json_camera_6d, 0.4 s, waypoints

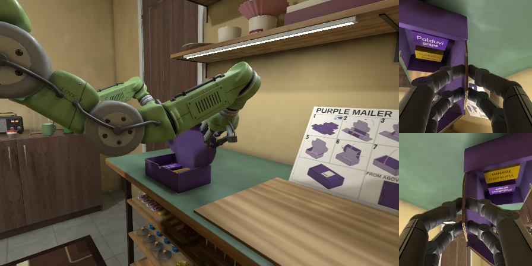R 42 24 737, -23 58 78, -94 8 -33, 0, tips 18 -7 146, 18 6 145, -18 7 146, -18 -5 146. L -120 -7 924, 62 75 -21, 48 -17 86, 0, tips 19 6 145, 18 -6 145, -18 -6 146, -18 6 146. Base. Camera 1136, 1 -99 -16
{"right": {"position": [0.042, 0.024, 0.737], "rotation": [0.254, 0.811, -0.527, -0.940, 0.078, -0.332], "gripper": 0.000, "thumb": [0.018, -0.007, 0.146], "index": [0.018, 0.006, 0.145], "middle": [-0.018, 0.007, 0.146], "ring": [-0.018, -0.005, 0.146]}, "left": {"position": [-0.120, -0.007, 0.924], "rotation": [-0.615, 0.635, 0.469, 0.484, -0.165, 0.859], "gripper": 0.000, "thumb": [0.019, 0.006, 0.145], "index": [0.018, -0.006, 0.145], "middle": [-0.018, -0.006, 0.146], "ring": [-0.018, 0.006, 0.146]}, "base": [0.000, 0.000, 0.000]}

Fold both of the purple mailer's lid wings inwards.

{"right": {"position": [0.029, 0.025, 0.736], "rotation": [-0.063, 0.824, -0.563, -0.994, -0.003, 0.106], "gripper": 0.000, "thumb": [0.018, 0.022, 0.126], "index": [0.018, -0.033, 0.116], "middle": [-0.018, -0.034, 0.115], "ring": [-0.018, 0.034, 0.115]}, "left": {"position": [-0.123, -0.004, 0.912], "rotation": [-0.697, 0.697, 0.167, 0.051, -0.184, 0.982], "gripper": 0.000, "thumb": [0.018, -0.021, 0.127], "index": [0.017, 0.033, 0.116], "middle": [-0.019, 0.036, 0.112], "ring": [-0.019, -0.033, 0.117]}, "base": [0.000, 0.000, 0.000]}
